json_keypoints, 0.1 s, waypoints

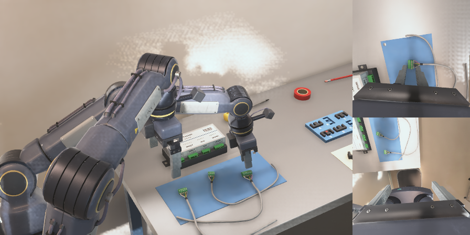R 373 -63 1166, 0 0 -100, 0 -100 0, 110. L 696 78 911, 14 -4 -99, -24 -97 0, 24. Camera 44 -860 1892, 34 74 -58, 89 -45 -5
{"right": {"points": [372.9, -63.3, 1286.4, 372.7, 1.7, 1166.4, 372.5, -128.3, 1166.4]}, "left": {"points": [679.1, 82.6, 1029.5, 691.3, 56.6, 910.9, 701.6, 99.4, 910.8]}}

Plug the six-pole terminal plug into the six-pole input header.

{"right": {"points": [372.0, -62.8, 1286.6, 371.9, 2.2, 1166.6, 371.8, -127.8, 1166.7]}, "left": {"points": [680.3, 81.1, 1025.4, 693.2, 55.4, 906.9, 703.3, 98.2, 906.9]}}
